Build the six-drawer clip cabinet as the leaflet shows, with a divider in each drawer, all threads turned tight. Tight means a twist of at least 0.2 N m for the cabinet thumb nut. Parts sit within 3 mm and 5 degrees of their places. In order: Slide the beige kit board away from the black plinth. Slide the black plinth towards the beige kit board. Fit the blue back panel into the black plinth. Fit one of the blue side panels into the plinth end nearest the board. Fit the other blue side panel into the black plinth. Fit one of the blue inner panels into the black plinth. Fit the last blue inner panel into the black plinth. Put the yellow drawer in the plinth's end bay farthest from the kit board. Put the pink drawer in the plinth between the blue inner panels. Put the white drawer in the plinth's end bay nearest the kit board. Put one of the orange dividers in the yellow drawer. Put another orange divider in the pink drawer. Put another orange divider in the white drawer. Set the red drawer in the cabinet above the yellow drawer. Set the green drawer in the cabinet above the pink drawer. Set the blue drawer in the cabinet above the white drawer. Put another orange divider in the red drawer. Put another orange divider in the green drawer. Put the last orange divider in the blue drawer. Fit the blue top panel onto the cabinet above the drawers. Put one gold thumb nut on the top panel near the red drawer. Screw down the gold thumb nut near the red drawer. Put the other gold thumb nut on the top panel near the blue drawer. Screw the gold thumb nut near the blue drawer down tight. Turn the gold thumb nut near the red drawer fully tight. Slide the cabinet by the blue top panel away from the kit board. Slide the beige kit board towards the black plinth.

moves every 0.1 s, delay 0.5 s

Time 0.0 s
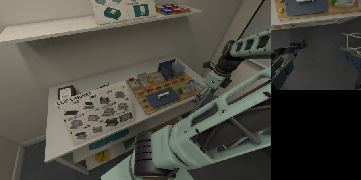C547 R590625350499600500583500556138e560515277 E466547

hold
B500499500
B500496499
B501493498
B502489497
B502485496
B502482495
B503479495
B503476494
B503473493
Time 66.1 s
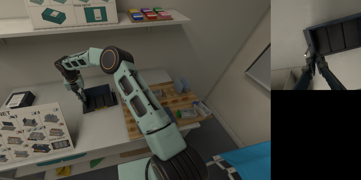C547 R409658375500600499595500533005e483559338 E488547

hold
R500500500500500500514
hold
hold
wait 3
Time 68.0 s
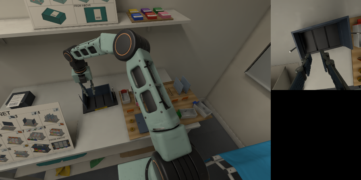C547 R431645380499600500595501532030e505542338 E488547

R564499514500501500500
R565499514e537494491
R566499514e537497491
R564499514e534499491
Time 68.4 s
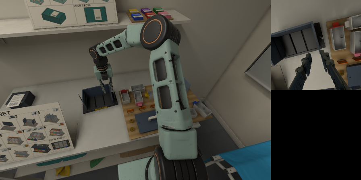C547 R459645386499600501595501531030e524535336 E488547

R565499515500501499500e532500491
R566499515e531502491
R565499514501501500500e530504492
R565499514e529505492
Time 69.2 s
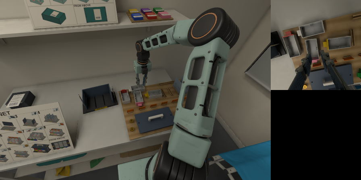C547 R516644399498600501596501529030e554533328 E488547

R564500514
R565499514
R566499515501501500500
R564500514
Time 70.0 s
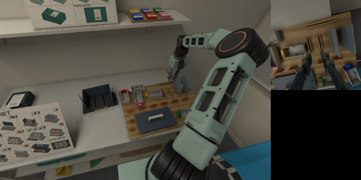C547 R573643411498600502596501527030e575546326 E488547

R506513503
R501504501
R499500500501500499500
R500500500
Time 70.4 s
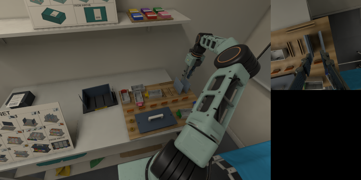C547 R599645417497600503597502526030e579560331 E488547

hold
R500502500
R499509501
R499518501
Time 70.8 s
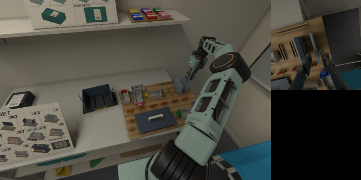C547 R601649417498600503597501526030e580562331 E488547

R499522501500501500500
R500520501
R500512501
R500505500
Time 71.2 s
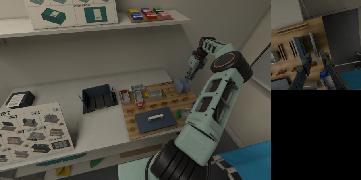C547 R601649417499600504597500526030e580563331 E488547

hold
hold
hold
R500500500500500500470
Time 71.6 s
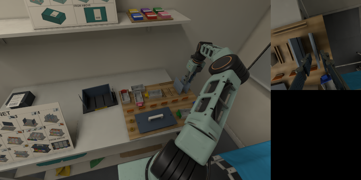C547 R601658418499600503597501525030e580567333 E488547

hold
hold
hold
hold
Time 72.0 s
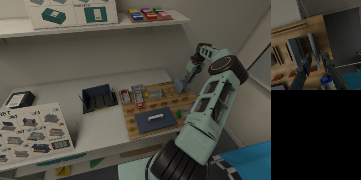C547 R601658418499600503597500525030e581566332 E488547

hold
hold
hold
R500493500
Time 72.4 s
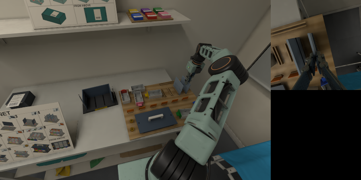C547 R601658418499600503597500525005e581566332 E488547

R500485500
R500479500
R500474500
R499461500
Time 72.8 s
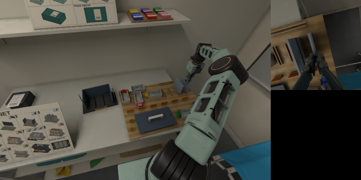C547 R601658418499600503597500525005e581566332 E488547

R495450499
R481448496e493472491
R465455493
R450473489499499500500
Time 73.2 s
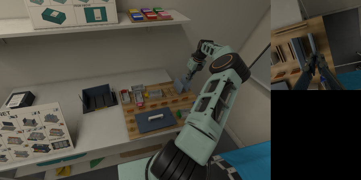C547 R601648418499600503597500525005e580562331 E488547

R440488487
R436498486500499501500
R436498486500499501500e485476490
R436498486e484480493
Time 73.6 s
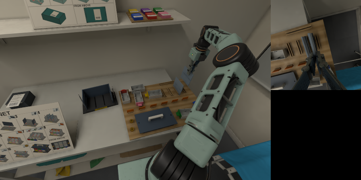C547 R593630416499600504597500525005e576550328 E488547

R437498487e481483496
R437498487500499501500e479484498
R435498486e477486499
R437497487e477488501
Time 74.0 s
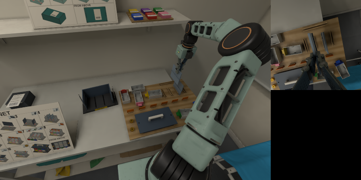C547 R562626410499600504596500527005e569536322 E488547

R437498487499499501500e476491503
R437498486e476493504
R436498486e475494505
R436497487500499500500e474496505
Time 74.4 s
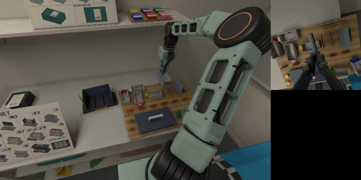C547 R538625404499600504596500528005e560529320 E488547

R436498487e473498506
R436498486500499501500e472500507
R436498486e471502508
R437498487e469504509
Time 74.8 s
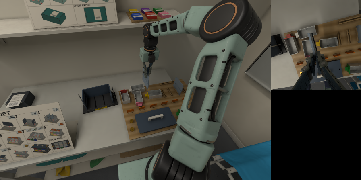C547 R511625398499600503596500528005e549525322 E488547

R437498487500499500500e468506510
R436498487e466508510
R436498486e464510509
R436498487501499501500e462512507
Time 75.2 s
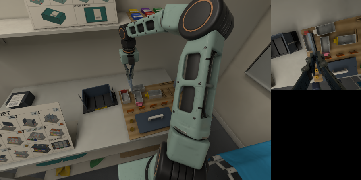C547 R483624392499600503595500530005e536525326 E488547

R437499487e460514506
R440506487e460518506
R446515488500499501500e462521507
R463530492e473521508
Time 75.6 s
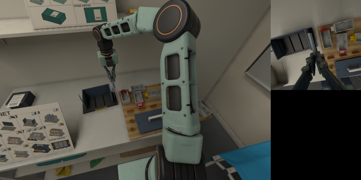C547 R455623387500600503595500531005e521529330 E488547

R480542497e484519509
R493548499e492518510
R499548500e496518510
R501540500
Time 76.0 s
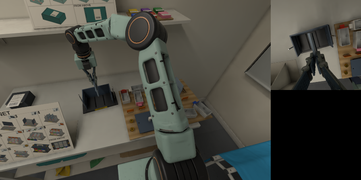C547 R429626381500600503595500532005e503537333 E488547

R501529500
R500514500
hold
R501499500
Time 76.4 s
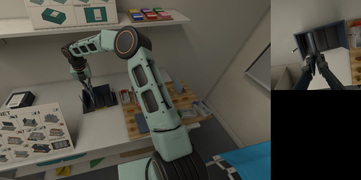C547 R424648380499600503595500532005e497546338 E488547

hold
R500500500
R499501502
R499501504
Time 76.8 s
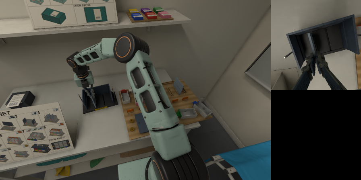C547 R424654380499600503595500532005e496549339 E488547

R499502505
R499502504
R499503503
R500504502501499500500
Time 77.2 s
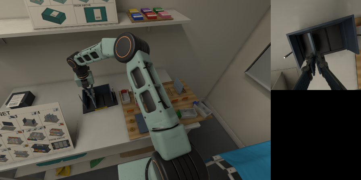C547 R424654380499600503595500532005e496549339 E488547

R500505501
R500505500
R500505500
R500505500
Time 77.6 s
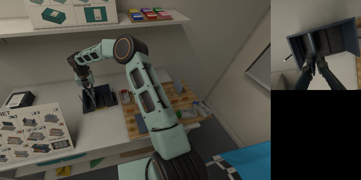C547 R423655382499600503595500532005e495551340 E488547

R500505500
R500504500
R500503500
hold
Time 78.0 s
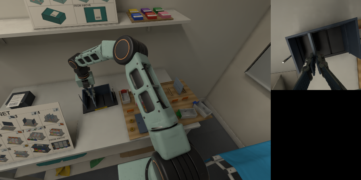C547 R423657382498600503594500533005e495552340 E488547

hold
R500500500
hold
hold
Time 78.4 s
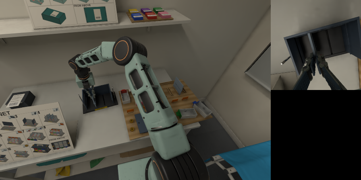C547 R423658382499600503594500533005e494553341 E488547

hold
R500500500500500500514
hold
hold
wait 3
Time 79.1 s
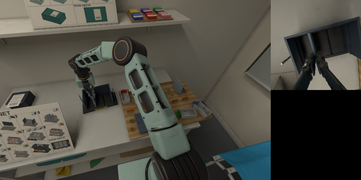C547 R423658382499600503594500533013e494553340 E488547

R500490499
R503478499500500500510
R514470502
R527469505
R545479509499501500500
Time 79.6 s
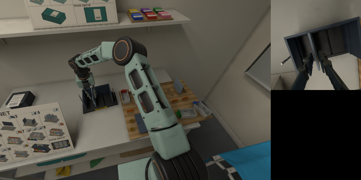C547 R423658382499600503594500533020e494553340 E488547

R559493512e543482500
R565499513499501500500e546485500
R565499513499501500500e543486497
R565499512e540488494
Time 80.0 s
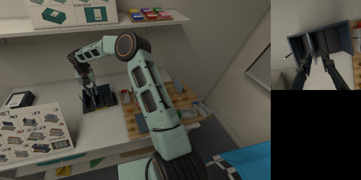C547 R431646383498600504594500533030e500544338 E488547

R566499513499501499500e539491493
R566499513e538493493
R565498513499501499500e536494493
R565499513e534496492
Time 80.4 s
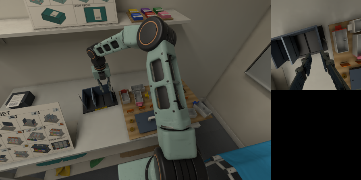C547 R455645388498600503595501531030e519537337 E488547

R564499513e532498492
R564499513499501499500e531500492
R564499513e530502492
R565499513e529505492
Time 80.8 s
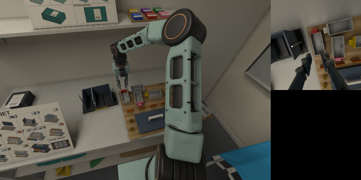C547 R484644394498600502595501530030e536533333 E488547

R564499512500501499500e528506493
R564499512
R564499513500501500500
R566499513499501500500
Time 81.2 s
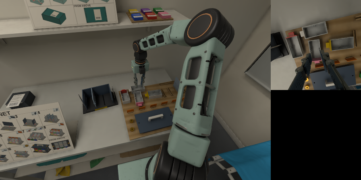C547 R516644400499600501596501529030e550533330 E488547

R565499513499501499500
R566499513e522519500
R565499513500501499500e522521501
R563501512e518523504
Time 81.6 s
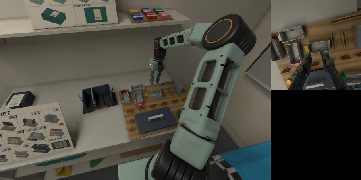C547 R544643406498600501596501528030e562537327 E488547

R556504511500501499500e514524506
R536513508
R518519504
R505513502
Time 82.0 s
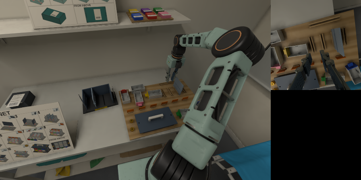C547 R569643411499600500596501527030e572545327 E488547

R501504501
hold
hold
R500509500500501500500
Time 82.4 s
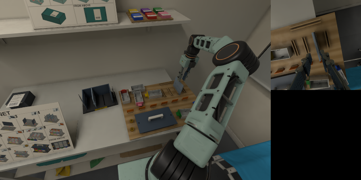C547 R586648414499600499597502526030e577554330 E488547

R500519499
R500524500
R500521500
R500512500
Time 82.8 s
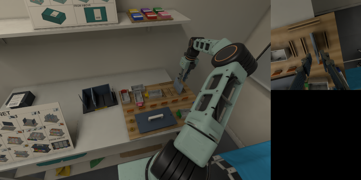C547 R586649414499600500597501526030e577554330 E488547

hold
hold
R500499500500500500470
hold
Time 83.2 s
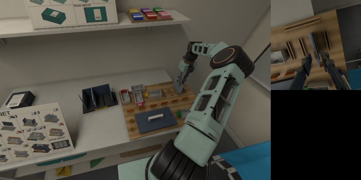C547 R586657414499600500597501525030e577558331 E488547

hold
hold
hold
hold
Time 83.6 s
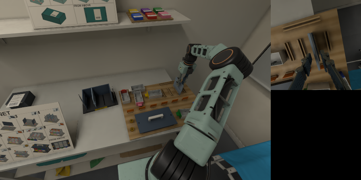C547 R586658414499600500597501525023e578559331 E488547

hold
hold
R500493500
R499487500
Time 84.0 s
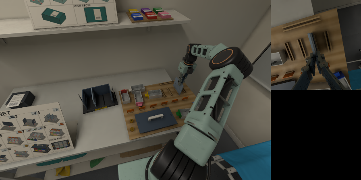C547 R586658414499600500597501525005e578559331 E488547

R494483499
R486485497
R470485494
R454486491500499500500e489476493
